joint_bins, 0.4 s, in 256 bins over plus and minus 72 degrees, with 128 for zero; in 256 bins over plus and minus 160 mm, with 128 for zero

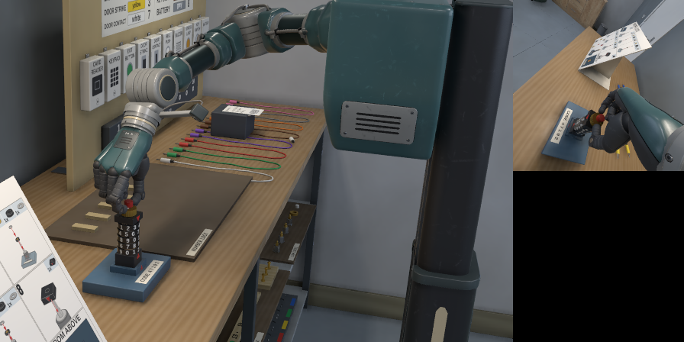R joints 79 43 -100 113 84 -40 -15, 436 17 133, 1 2 -100, 14 99 2, 12, tips 17 28 107, 17 66 109, 6 44 74, -10 40 66, -22 39 60. Torso joints 754. Base. Camera 16 1088 605, 17 -93 -32, -98 -20 6

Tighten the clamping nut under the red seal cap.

127 128 128 128 126 129 129 0 129 131 127 129 124 127 128 128 125 128 128 126 128 129 126 128 128 128 128
